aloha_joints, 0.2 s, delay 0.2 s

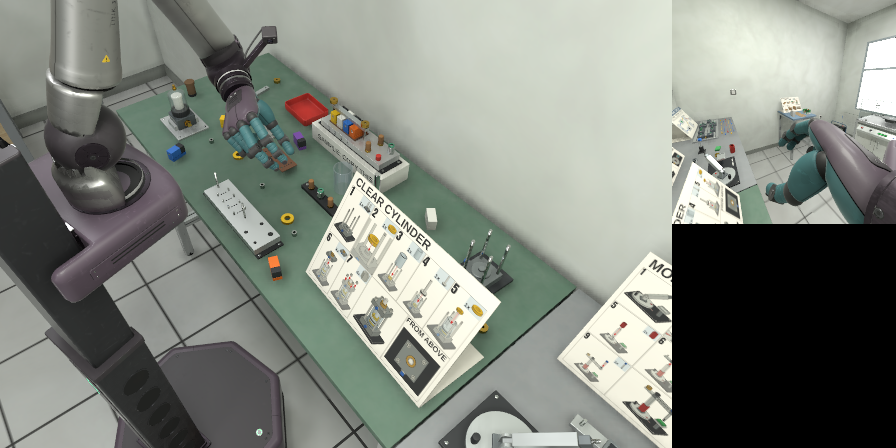R joints 24 20 23 132 117 -93 18, 266 -223 458, 3 -74 -67, -81 -41 41, 58, tips 15 9 124, 24 81 126, 6 84 125, -10 40 66, -22 39 60. Torso joints 902. Base. Camera -189 -688 1009, 52 40 -75, 61 -79 0
[0.426, 0.355, 0.404, 2.309, 2.041, -1.627, 0.308, 0.60, 0.015, 0.009, 0.124, 0.024, 0.081, 0.126, 0.006, 0.084, 0.125, -0.010, 0.040, 0.066, -0.022, 0.039, 0.060, 0.902, 0.000, 0.000, 0.000]

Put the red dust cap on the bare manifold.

[0.410, 0.619, 0.496, 2.177, 1.713, -1.429, -0.258, 0.42, 0.015, 0.019, 0.125, 0.024, 0.073, 0.126, 0.006, 0.073, 0.125, -0.010, 0.041, 0.067, -0.021, 0.039, 0.060, 0.902, 0.000, 0.000, 0.000]
